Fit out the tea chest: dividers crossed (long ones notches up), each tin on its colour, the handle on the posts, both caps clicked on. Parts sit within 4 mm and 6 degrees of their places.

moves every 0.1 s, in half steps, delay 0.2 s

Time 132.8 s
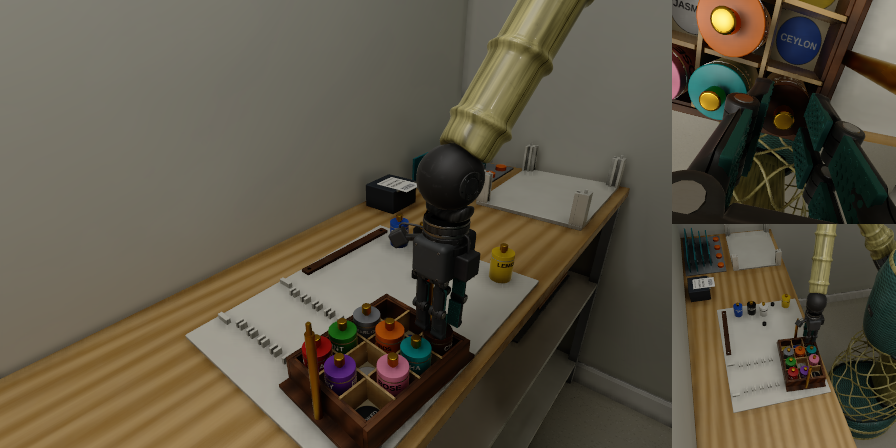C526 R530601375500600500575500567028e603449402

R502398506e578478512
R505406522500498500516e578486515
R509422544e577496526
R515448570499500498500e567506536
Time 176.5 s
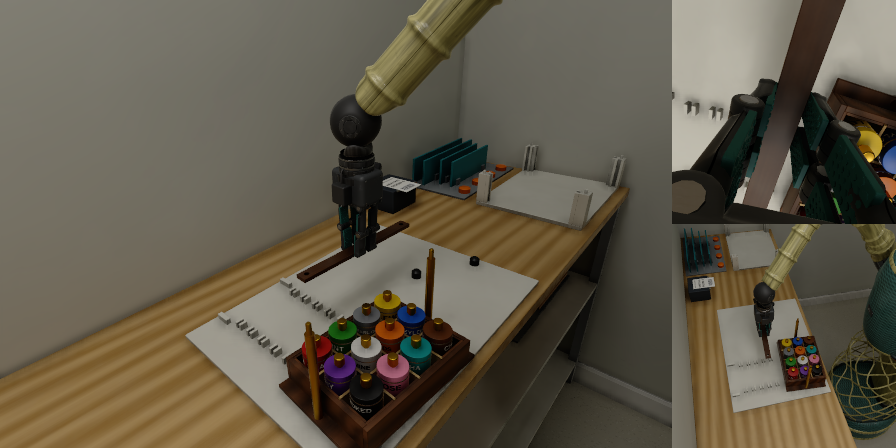C526 R501591415500600501568501427023e587450388

R509454401e524464443
R509454401497502500500e526466446
R510454403e526468443
R509458411e525472447
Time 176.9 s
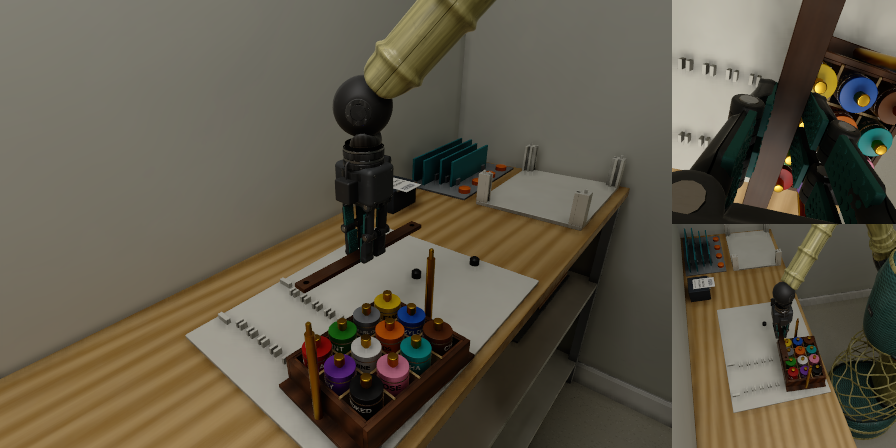C526 R504581394500600501568501427023e592442374

R508464420e521478453
R506480437e513486464
R504498453e501494479
R500516474e491502492
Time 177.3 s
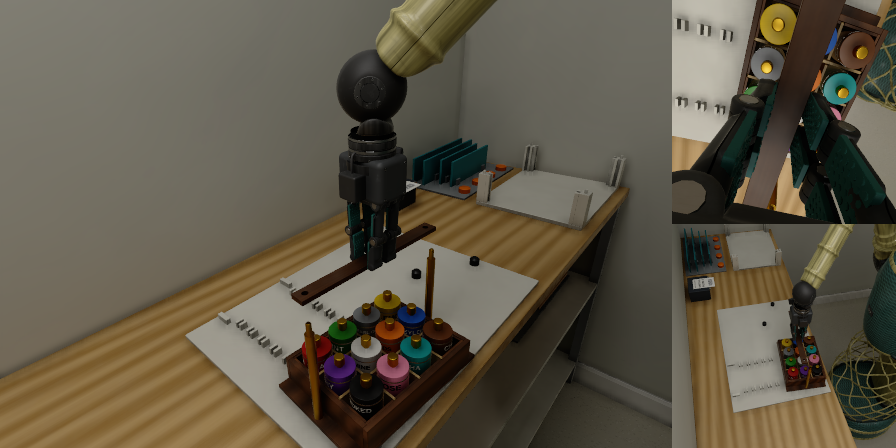C526 R506573376500600501567500426023e596437363

R500526490e484508500
R499520498e490506503
Re497502502
hold
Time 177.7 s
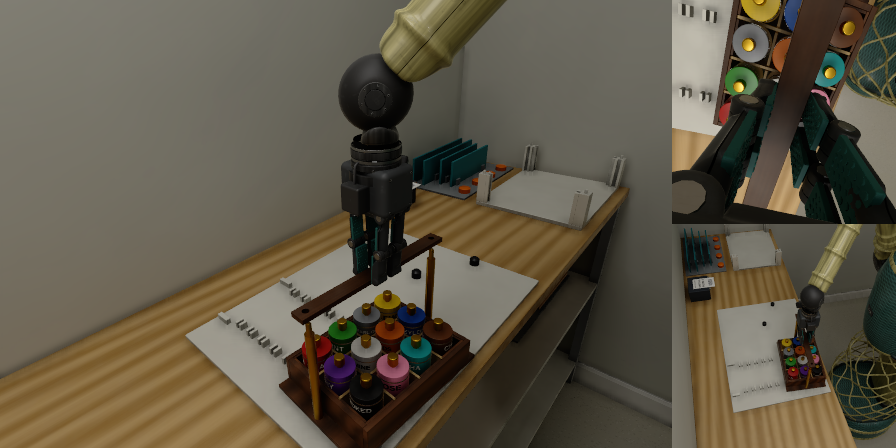C526 R506576371500600500568500426023e595437362

hold
hold
R501502502
R505504503500502500500
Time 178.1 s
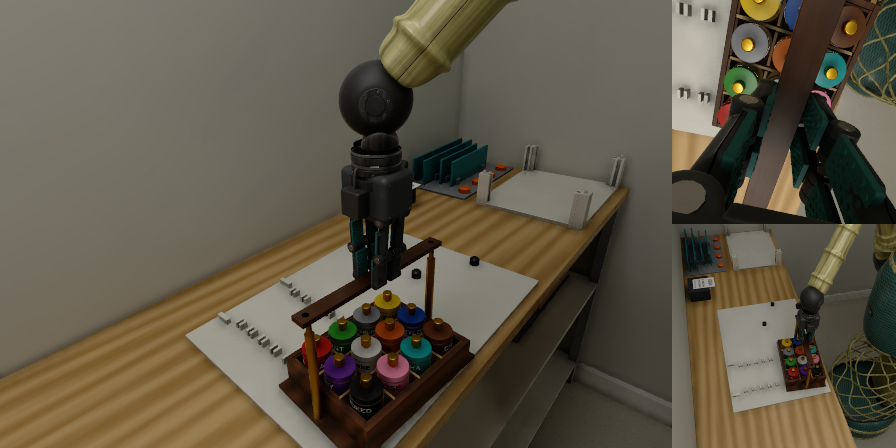C526 R506577371500600500568500426023e594438362

R504506502
R501508502
R500510500
R500510500
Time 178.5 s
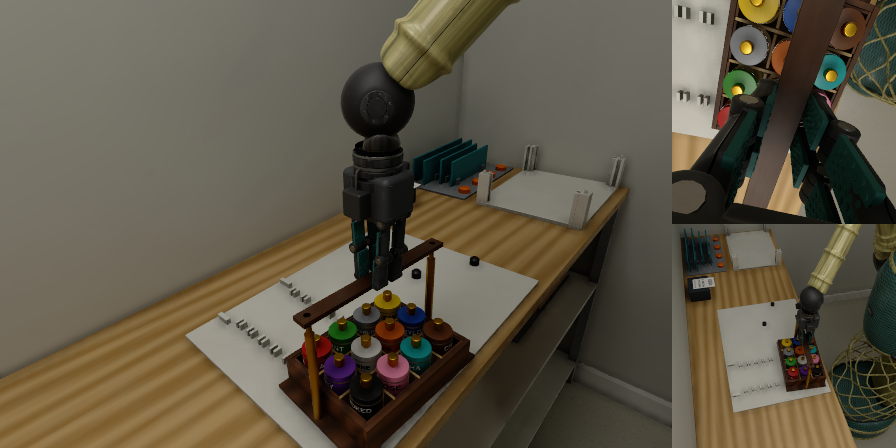C526 R507578371500600500567500426023e594438362

R500510500
R500510500
R500510500
R500510500
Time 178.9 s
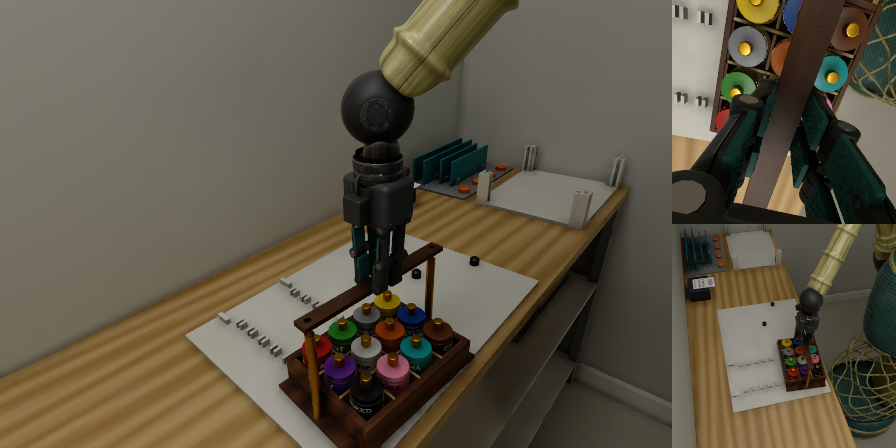C526 R507580372500600500567500426023e593439362

R500510500
R500510500
hold
hold
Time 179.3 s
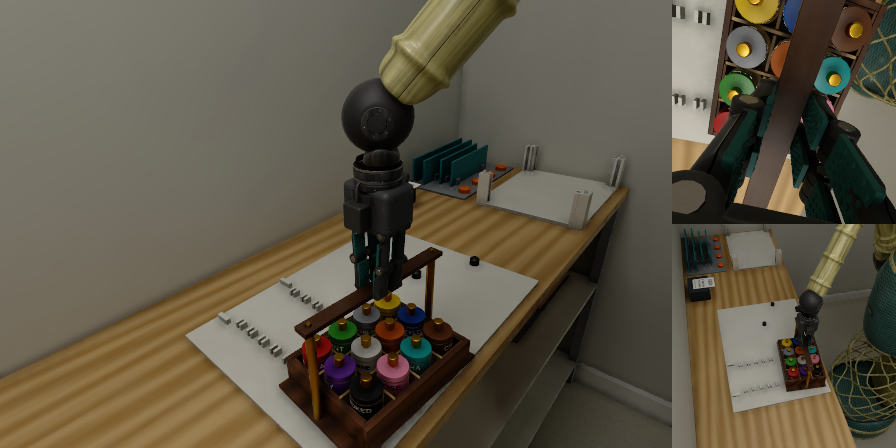C526 R507582372500600500567500426023e591440362

hold
R500500500500500500515
hold
hold
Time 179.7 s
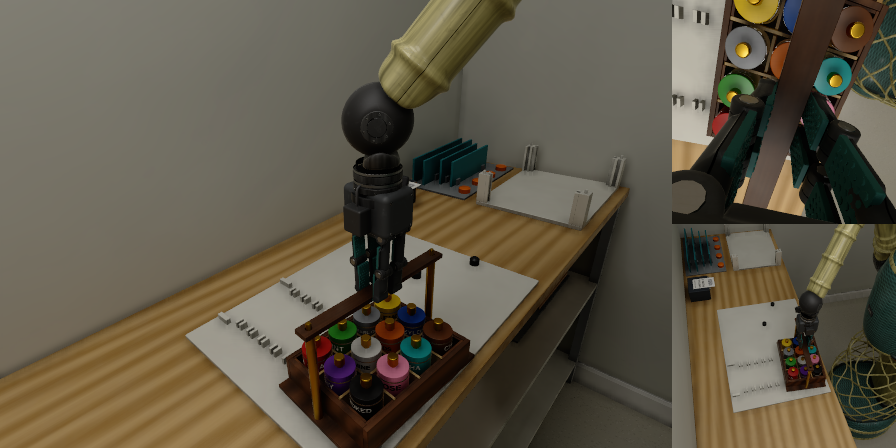C526 R507583372500600500567500426023e591440362

hold
R500490500
R500474500e517492502
R501458507500496500500e527488509
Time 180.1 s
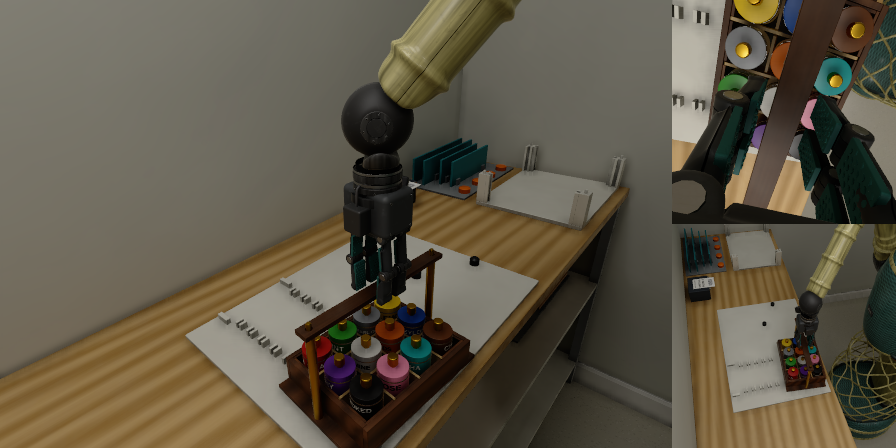C526 R507583372500600500567500426038e591440362

R503448520500488500500e536486520
R505460539500478500500e534494539
R505486557500470500500e521506562
R503512569500464500506e508518575
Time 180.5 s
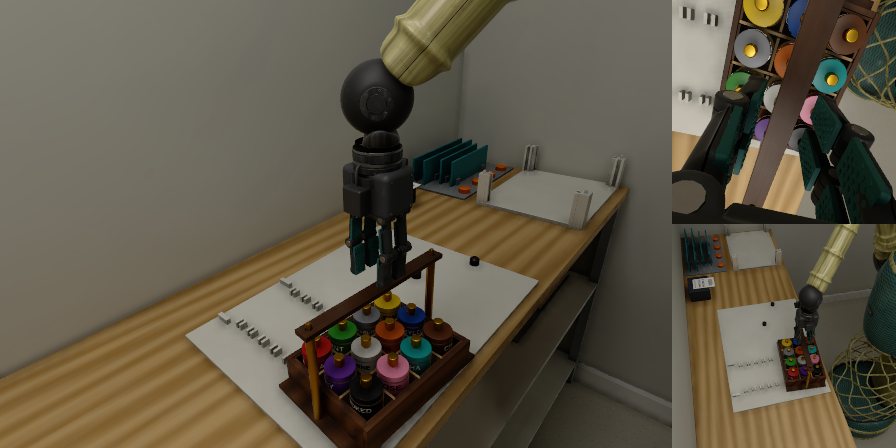C526 R507574375500600500571500430038e598437367

R503524569502462499500e504522576
R505528565502462499500
R507526563501462502500
R508528565501462502500
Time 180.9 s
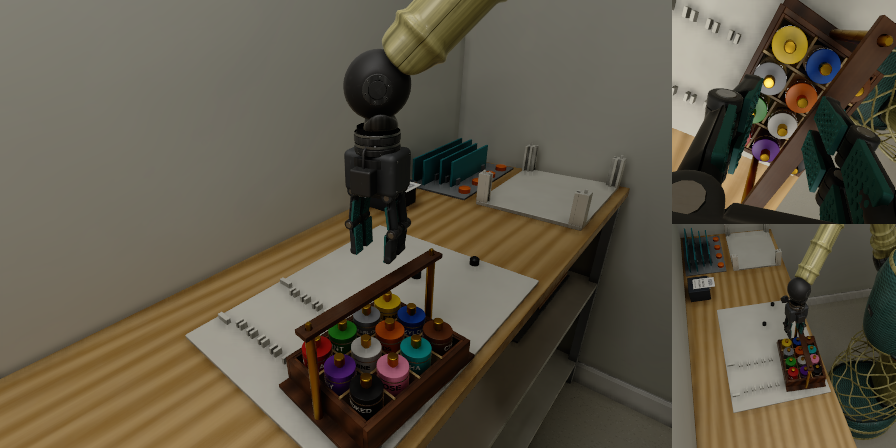C526 R508576387500600500586500448044e599440379

R511528565500462500500
R515528564502462499500
R518528562503464500500e522528567
R524528560501464502500e526530569
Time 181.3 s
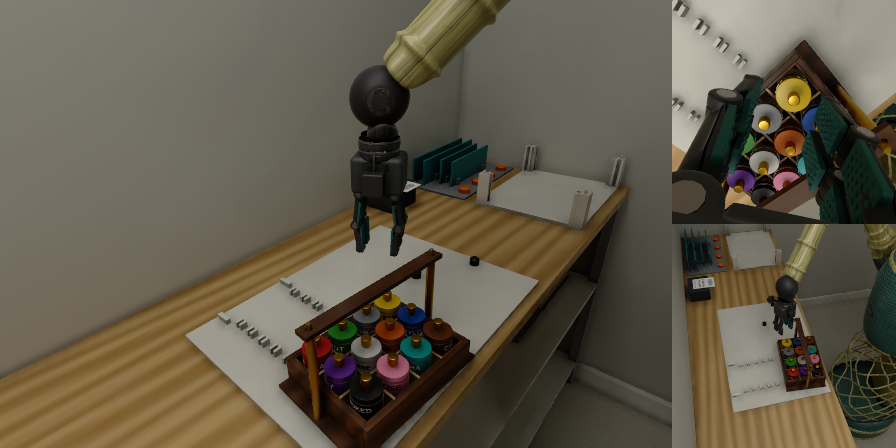C526 R510582401500600499597500475044e601446395

R527528560500462500500e528530564
R532528559502462499500e530530558
R534528555502462499500e533530558
R537528553500462500500e536528555
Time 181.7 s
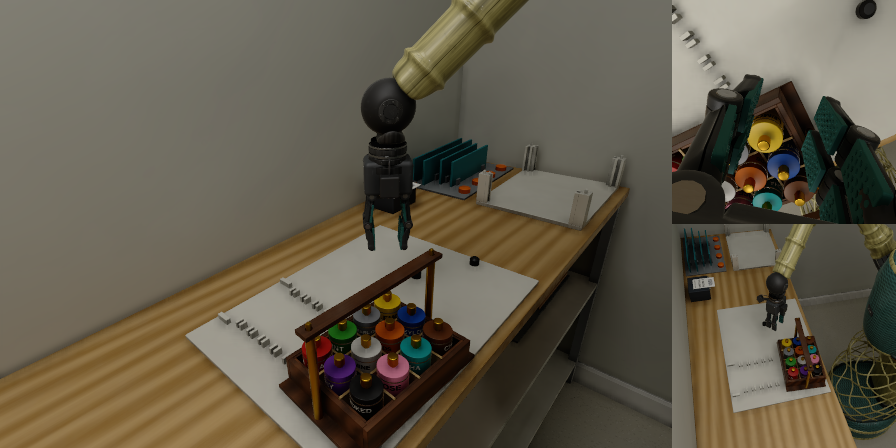C526 R515589416500600500600500506044e608454413

R539528553500464500500e539528553
R539528553503464500500e543530550
R538528551503462500500e543532550
R539532549500462500500e539534549
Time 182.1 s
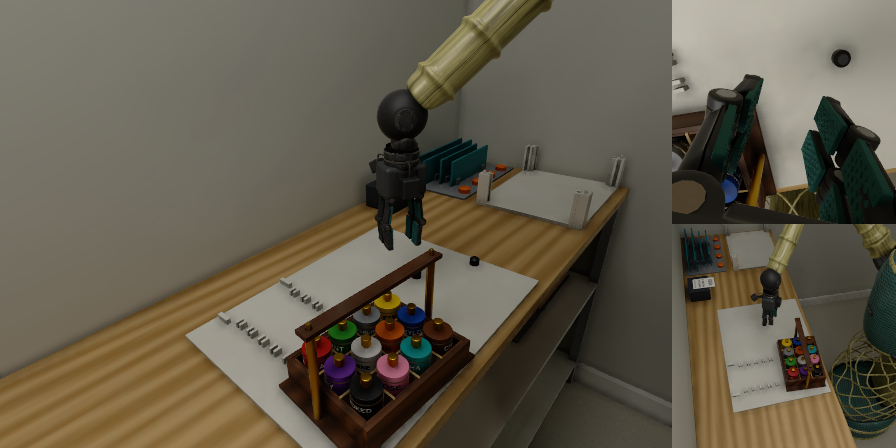C526 R523595428500600500594500534044e617461425

R535540544500462500500e530536545
R529552536502466499500e517538540
R520564525502474499500e500540533
R511564514500484500500
